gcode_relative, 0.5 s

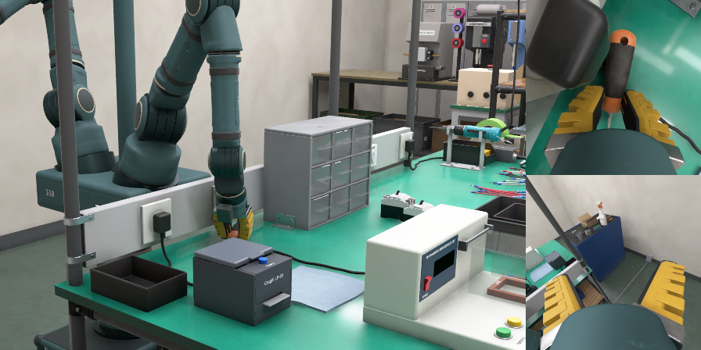R 412 -90 424, 65 69 -32, 72 -69 -4, 87. L 82 437 26, -32 -16 -93, -37 93 -3, 23. Camera 1258 1426 517, -77 -60 -23, -61 79 1

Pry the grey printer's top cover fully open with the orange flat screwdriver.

T2 G91 G1 X2.8 Y19.0 Z14.1 A0.0 B0.0 C0.0 S5.5
